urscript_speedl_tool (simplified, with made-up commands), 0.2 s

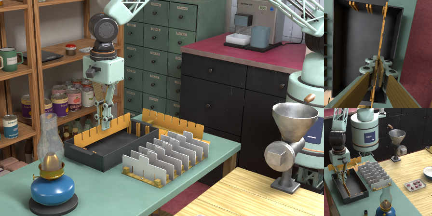R -186 659 1582, -1 100 0, -81 -1 59, 2. Camera 747, 1 35 94, 100 -3 0

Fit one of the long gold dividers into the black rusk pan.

speedl(in_tool([0.001, 0.001, 0.079, 0.00, 0.00, 0.00]), a=5)
rq_move(255)
